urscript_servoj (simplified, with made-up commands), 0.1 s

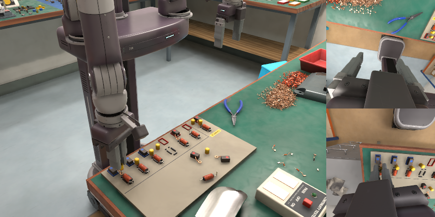R joints 24 32 33 100 0 14 141, 377 -330 52, 0 0 -100, -26 97 0, 11. L joints 7 0 19 136 0 25 -7, 288 215 202, -1 0 -100, 0 -100 0, 94. Torso joints 688. Base. Camera 819 -596 526, -61 58 -54, 69 72 -1
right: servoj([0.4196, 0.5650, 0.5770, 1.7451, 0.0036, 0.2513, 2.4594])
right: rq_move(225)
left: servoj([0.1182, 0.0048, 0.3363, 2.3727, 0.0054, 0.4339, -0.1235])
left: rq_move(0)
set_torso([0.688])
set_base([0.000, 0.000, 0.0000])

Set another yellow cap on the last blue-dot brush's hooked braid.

right: servoj([0.4212, 0.5721, 0.5804, 1.7412, 0.0041, 0.2446, 2.4574])
right: rq_move(235)
set_base([0.000, 0.000, 0.0001])
